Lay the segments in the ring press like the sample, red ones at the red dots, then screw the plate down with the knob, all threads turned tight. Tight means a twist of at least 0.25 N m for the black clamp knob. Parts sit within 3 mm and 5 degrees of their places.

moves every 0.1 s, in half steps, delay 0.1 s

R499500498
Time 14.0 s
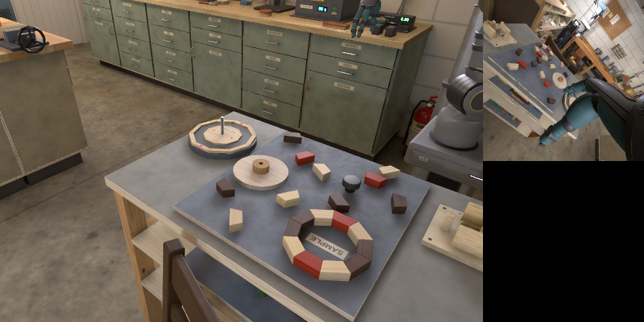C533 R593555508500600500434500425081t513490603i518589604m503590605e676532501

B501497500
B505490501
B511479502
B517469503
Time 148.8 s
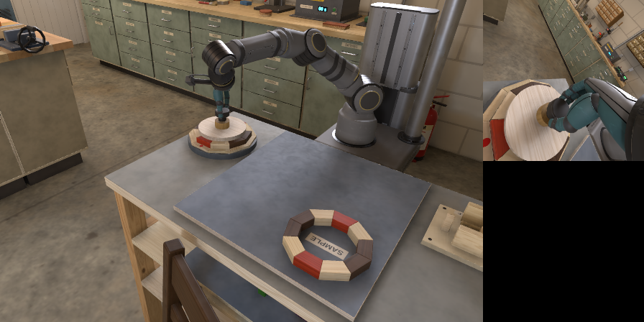C533 R491607483500600500511500599036t512514605i518562605m503563605e552566504

R498502501500442500500t500499500i500501500m500501500e534452532
R499502498499404498500t500499500i500502500m500502500
R501502497499376498500t500499500i500503500m500503500
R503502498501356497500t499495499i500506500m500506500
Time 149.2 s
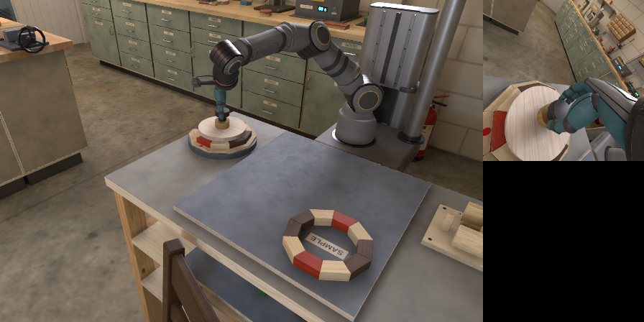C533 R490607483500600499485500599041t513511605i518564605m503564605e557560508

R503500498502346499500t500495499m500506500e607424572
R505500497502342499500i500504500
R505502497500340500500t501500500m501501500
R504504495500340500500m501500500
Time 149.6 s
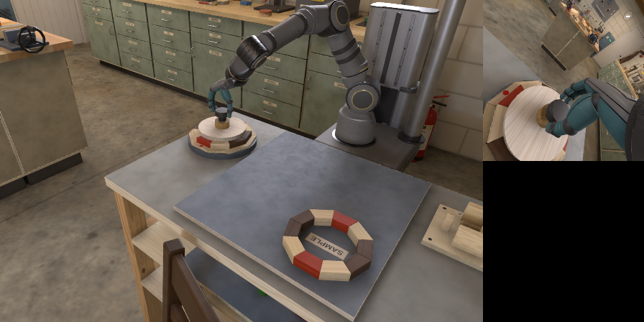C533 R490608483501600499419501559051t512506604i518570605m503570605e572548520

R502500496498340501500t500502500
R499494496498342504500e469570650
R499490498495342503500
R498488501493342505500
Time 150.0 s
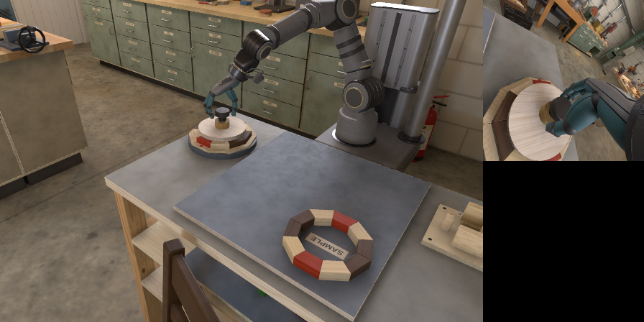C533 R491609482503600502403504477051t513507604i518570605m504570605e577549536

R498490504492342503500
R499496503494342502500
R499502503496342501500
R500506500497340499500
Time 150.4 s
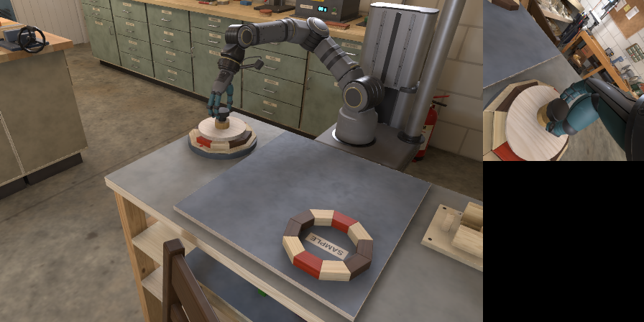C533 R491607483501600502454502411050t513508604i518571605m504570605e562571552

R500506500496344498500e407552375
R502504499496362498500
R503500498497388499500
R503498498497426499500
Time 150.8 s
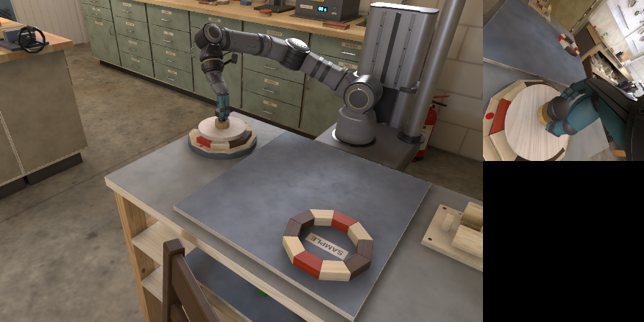C533 R491608483501600501535500406050t513508604i518571605m504570605e547582537

R504498499500460500500
hold
hold
hold
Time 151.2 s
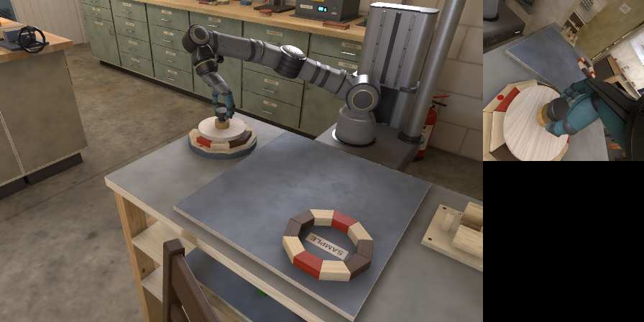C533 R491608483501600499562499422050t513508604i518571605m504570605e543584526

hold
R499498498500502500500t500504500i500497500m500497500e501492497
R498498497500504500500t500510500i500491500m500492500e503490498
R498498497500506500500t500509500i500491500m500491500e503488501
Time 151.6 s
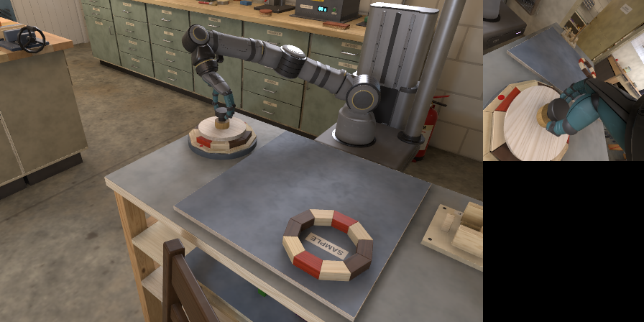C533 R491608483501600500563500422047t513510604i518569605m504569605e543583525

R499498498500510500500t500507500i500496500m500499500e505488511
R499500498500530500500t501515498i499493499m500499499
R499500498500558500500t502524494i499487497m500495498
R499500498502594499500t502525494i499486497
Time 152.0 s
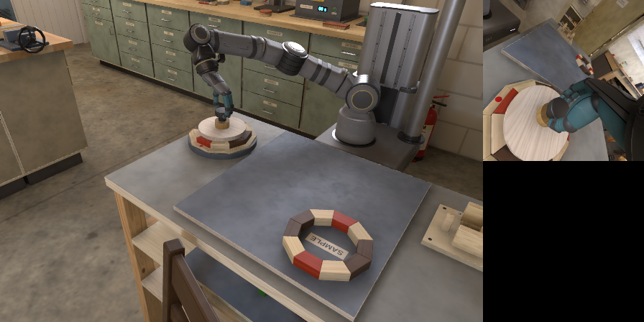C533 R491608483501600500555500416038t513514604i518564605m504565605e544581527

R501498497502624499500t502526493i499482496m500491498
R499498496500642500500
R499500496500652500500
R499500496498656501500i499483496m500493499
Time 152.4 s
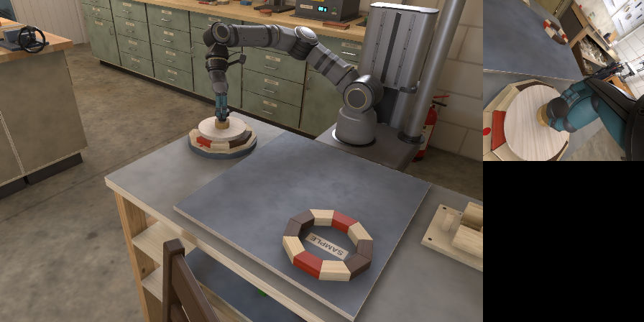C533 R491607483501600502493502400036t513515604i518563605m503563604e555574544

R498500497498656501500
R498502497498656501500
R496506498500656500500
R497504499501656502500
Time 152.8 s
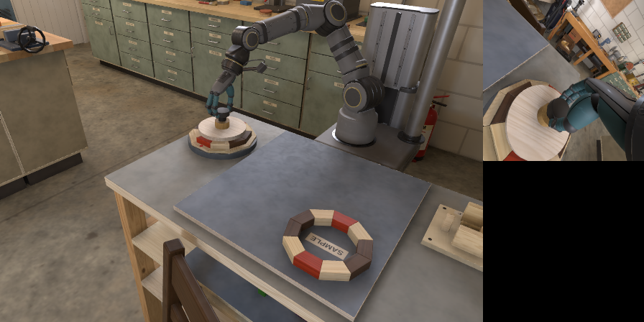C533 R491608483502600501420502440036t511514604i518563605m503563605e574554542

R496502501501656502500
R497500502501658504500
R497500502502658506500t506527492i499484496e438522453
R497500502503660505500e398548471
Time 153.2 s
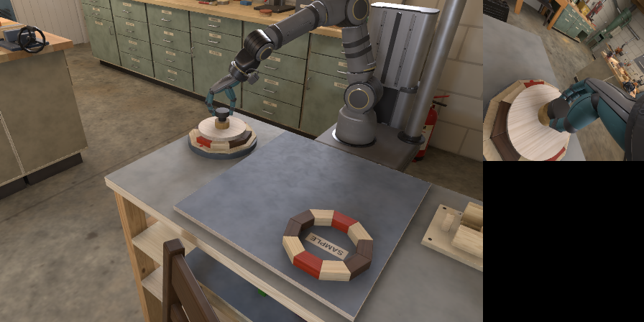C533 R491608483503600499402503520036t511515604i518563605m503563605e582544520

R494500502505660504500
R495500503506660501500
R497502502507656500500
R498502501506636498500
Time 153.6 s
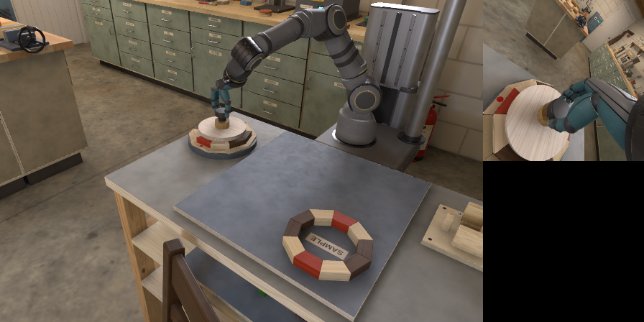C533 R490607483501600498451502587036t511514604i518562605m503563605e567552515

R501502502506612498500
R501502502504574499500
hold
Rt508528492
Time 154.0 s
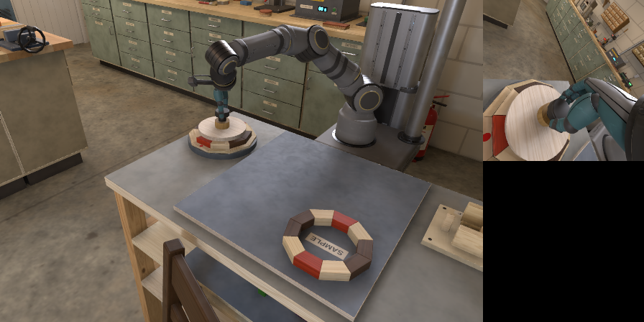C533 R490608483500600500506500600036t510514604i518562605m503563605e554564505

hold
R500502500501502497500
hold
hold
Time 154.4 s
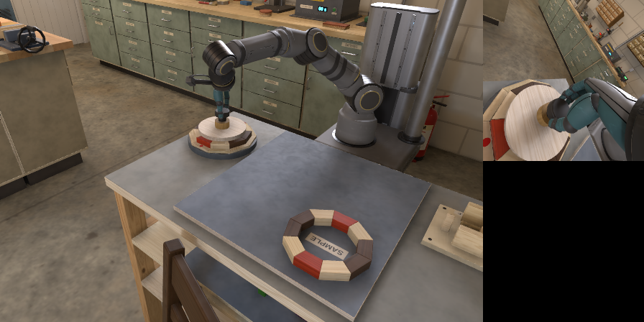C533 R491608483500600500511500599036t512514604i518562605m503563605e553566504

R498500501500500500500
hold
hold
hold
R498502501501498497500t505524494i499487497m501495498
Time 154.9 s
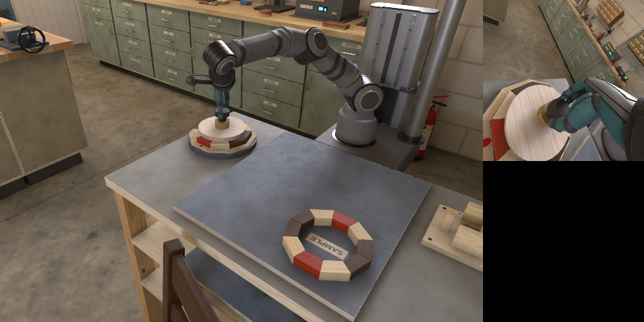C533 R491608483499600500511500599036t512514604i518562605m503563605e553565504

R498502501502492496500t502510498i499495499m500498499
R497502499501472497500t500499500i500501500m500501500e505490521
R497502499501446497500t500499500
R497502499499412498500t500499500i501501500m500502500
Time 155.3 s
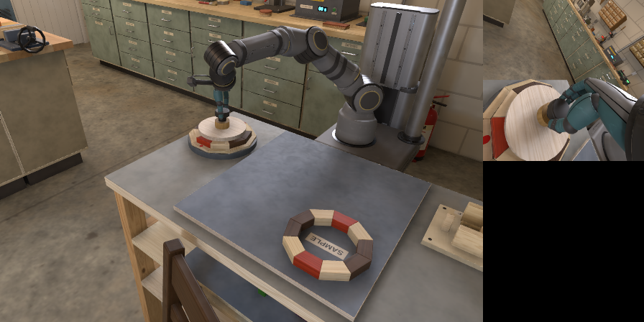C533 R490608483500600500503500600039t512512604i518564605m503564605e553565505

R499502498499386498500t500499500i500502500m500503500
R502500496500368500500t500497500i500505500m500505500
R503500498500358500500t500495500i500506500m500505500
R505500497500356500500
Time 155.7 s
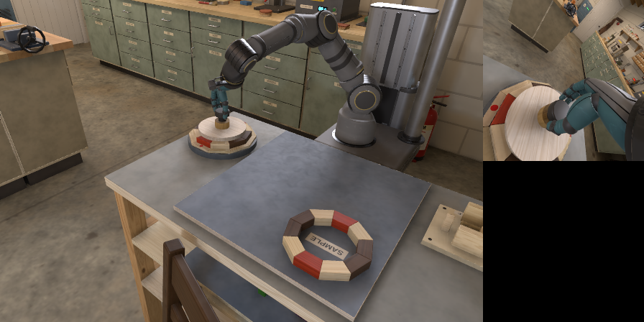C533 R490608483500600499446501584046t512509604i518567605m503568605e561556515

R504502495500354500500t500499500
R504502495500354500500t500501500e571474575
R502500496500358500500m501501500
R501496497499374503500
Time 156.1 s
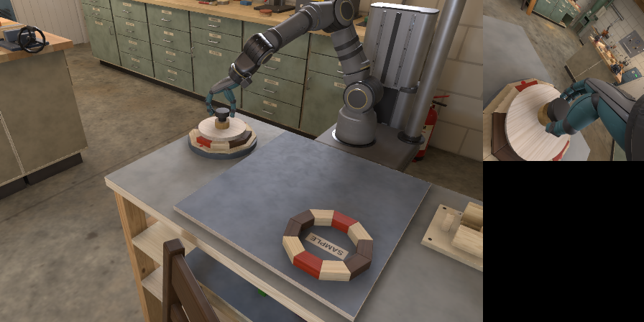C533 R490609483502600500402502521051t512507604i518570605m503570605e575548527

R499494498498398504500
R497492499498432504500
hold
hold
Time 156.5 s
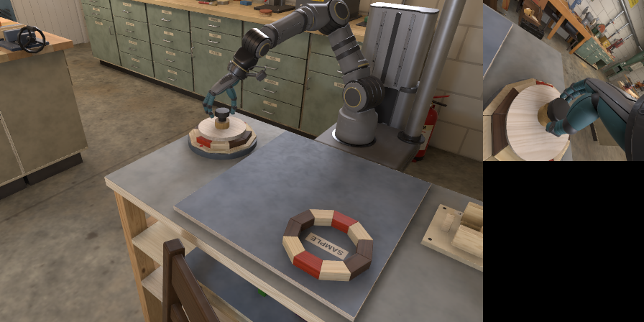C533 R491608483501600501405501469051t512507604i518570605m504571605e576552541

hold
hold
hold
R502500499499502498500t500503500i500497500m500498500
R504500499499504498500t500509500i500491500m500492500
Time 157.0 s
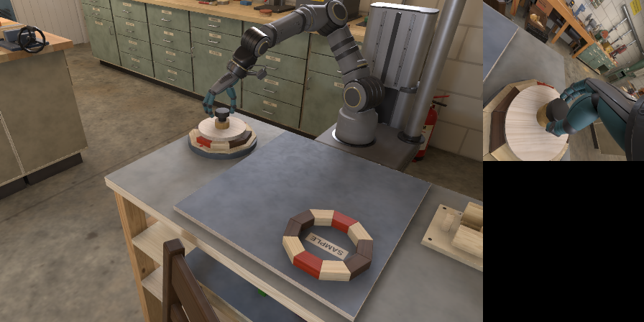C533 R490608483500600500406501465051t512507604i518570605m504571605e575554543

R504500499500506500500t500512500i500488500m500488500
R502500499500510500500t501503500i500498500m500499500
R500500500500528500500t501510499i499495499m500500499
R500502500502552499500t502519496i499488497m500497498
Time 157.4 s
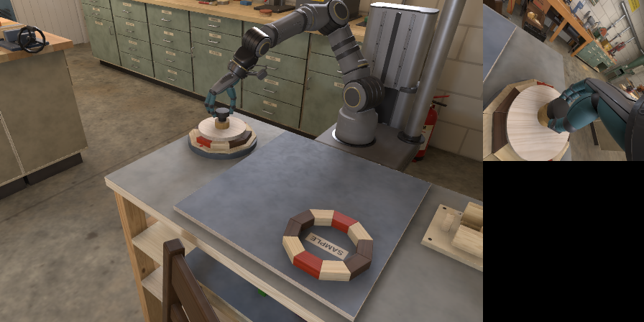C533 R491608483501600500405501469040t512513605i518565605m504565605e576553542

R497504499502586499500t503525494i499484496m500493498
R497502499502614499500t503523494e500470398
R497500502501632502500t503525493i499482496m500491498
R497500502502640503500t504525493
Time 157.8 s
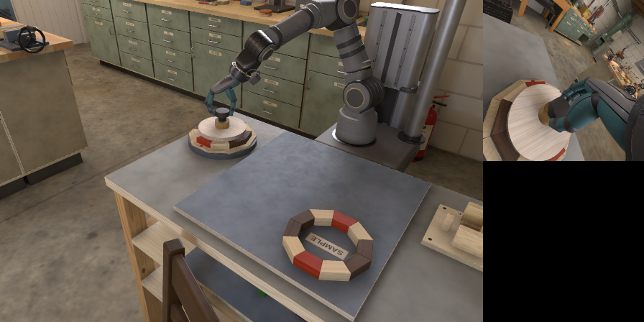C533 R491608482503600500401503515037t511515604i518564605m504565604e578547530

R498500504504644502500m500491499
R499500503504644502500
R499500503506644501500
R501500502506640501500
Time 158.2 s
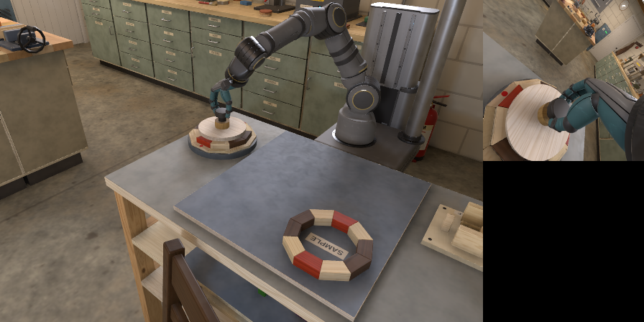C533 R491608483501600498440502580036t512514604i518563605m503563605e567551519

R501502502504624499500
R503502501504602499500
R503502501504566499500
hold
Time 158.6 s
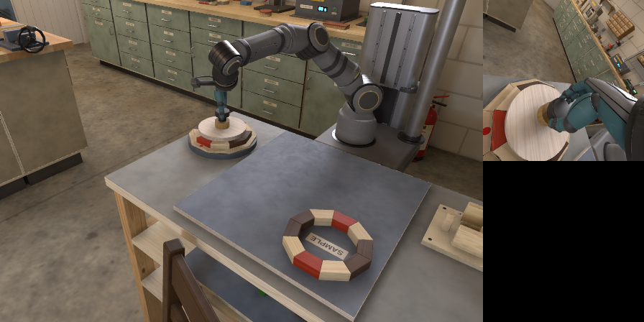C533 R491608483501600499501501600036t512514604i518563605m503563605e555563507

R501500502502514499500
R501500502
hold
hold
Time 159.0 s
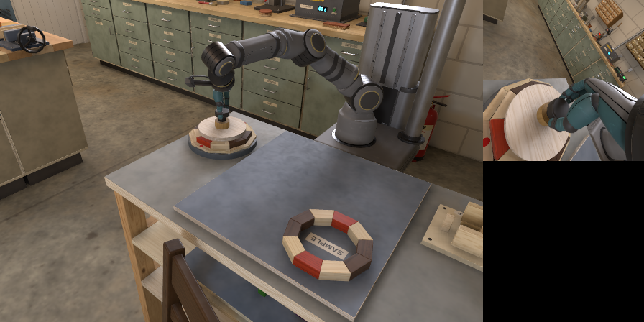C533 R491608483501600500511500599036t512514604i518563605m503563605e552567504

R501500502498496501500t502521495i499487497m500495498
R501500502498490501500t500507499i500496499m500498499
R501500502498470501500t500499500i500501500m500501500
R500500500498442501500t500499500i500501500m500501500
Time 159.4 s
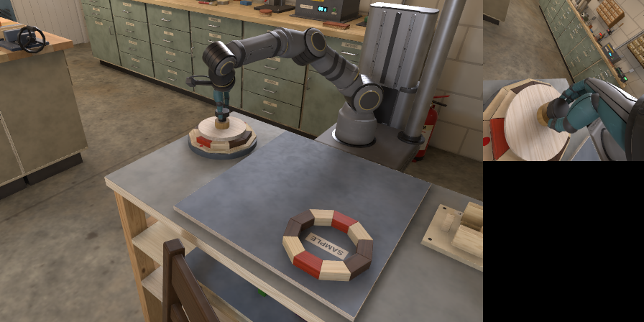C533 R491608483500600500509500600038t513513604i518563605m503563605e552566505

R498500501498408501500t500499500i500502500m500502500e557432551
R499500498500378500500t499499500i500502500m500503500
R502500499500360500500t499495500i500505500m500506500
R503500498501352502500t499495500i500505500
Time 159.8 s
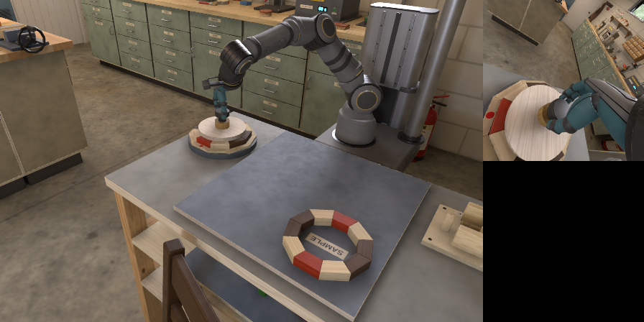C533 R490608483500600499460501592043t513510605i518566605m503566605e559558512

R503500498501348502500t500497500
R504500495501348502500t500499500
R502502496501348502500t500501500
R502500496499350503500
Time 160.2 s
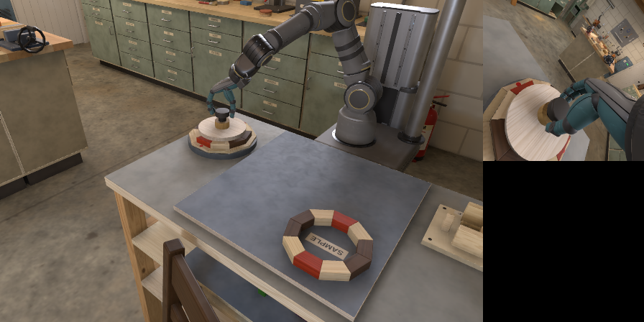C533 R491608483501600500406501533051t512507605i518570605m503570605e575547523

R499496498498368504500
R498490501496392505500
R497490502496430505500
hold
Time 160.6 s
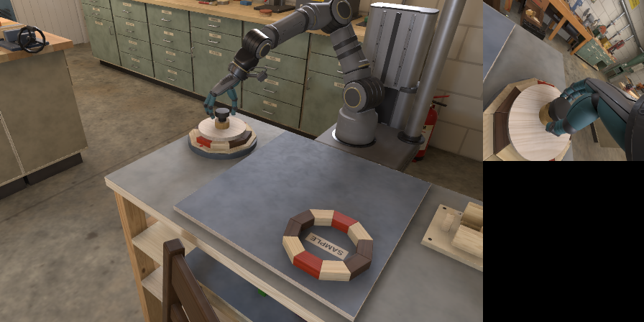C533 R491609482501600501406501465050t512507605i518570605m503570605e577551539

hold
hold
hold
hold
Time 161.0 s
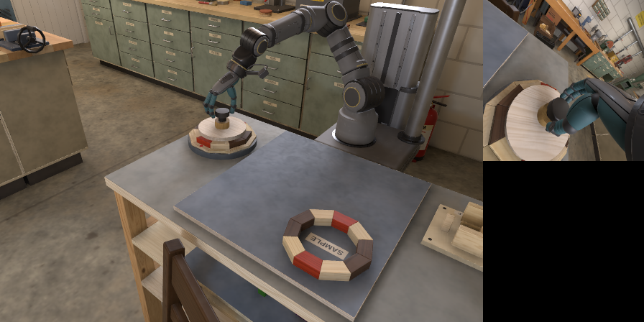C533 R491608483499600500411499455050t512507605i518570605m503570605e575555545

R501500497499502498500t500503500i499497500m500497500
R501498497499504498500t500508500i499491500m500492500
R501498497500506500500t500512500i500488500m500488500
R499500498500510500500t500503500i500498500m500499500
R499500498502526499500t501513498i500493499m500498499
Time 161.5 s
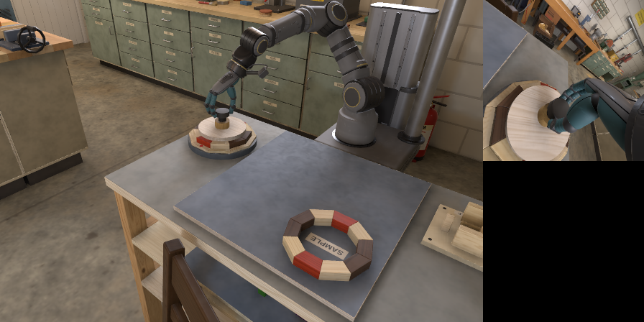C533 R491608482500600499410500457039t512513605i518564605m503564605e575554544

R499500498502546499500t503526493i499484496m501494498
R499502498502568499500t504533489i499479494m501490497
R497500499500580500500i499479494
R497500499500578500500t504534488i499476493m500487497
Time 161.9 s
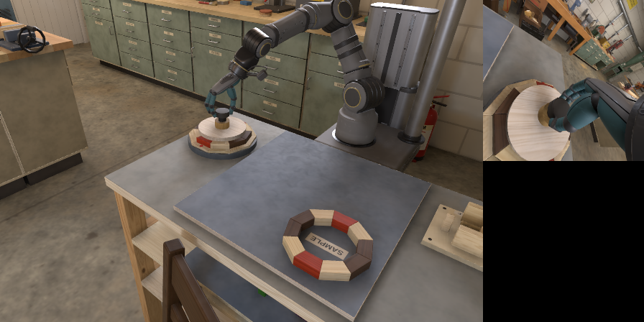C533 R491608482501600500403501476036t512515604i518563605m503564605e578549537

R498500501501572502500t505534488
R498500501501566502500
R498500501501564502500
R498500501500562500500
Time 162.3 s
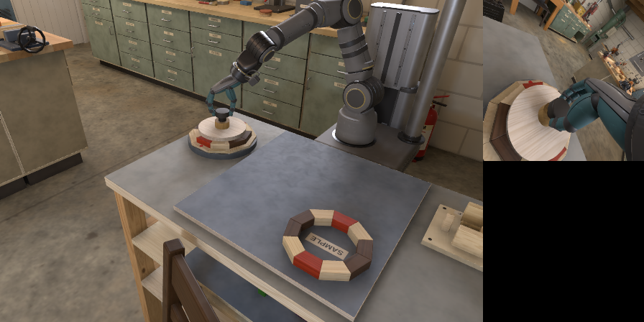C533 R491608482500600500401500516035t511515604i518563605m503563605e580545525

R498500501500562500500
R498500501500562500500
R499500503500562500500
R499500503502560499500t507535487
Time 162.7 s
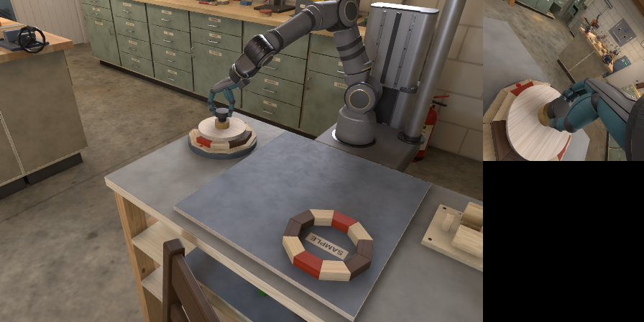C533 R491608482500600499412500548035t510515604i518562605m503563605e575547521

R499500503502558499500
R499500503502548499500
R501500502500538500500t510535487m500487496
R502500503500530500500
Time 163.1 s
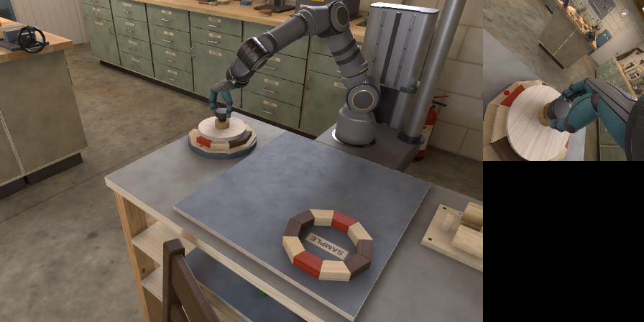C533 R490608482500600500431500572035t508515604i519562605m503564605e569550518

R502500503500524500500
R500498500500494500500
Rt513535487
hold
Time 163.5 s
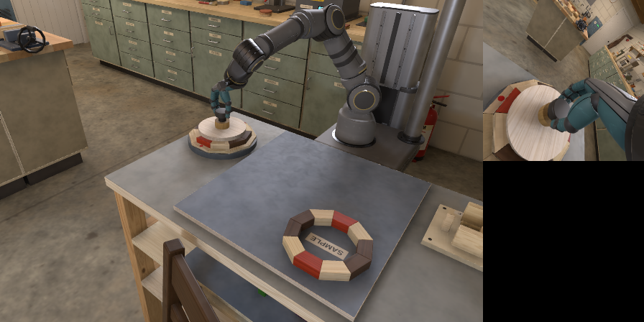C533 R490608482500600500439500579035t508515604i519562605m503563605e566552516

hold
hold
R500500500t507523495i498486497m500492498
Rt501504500i500498500m500499500
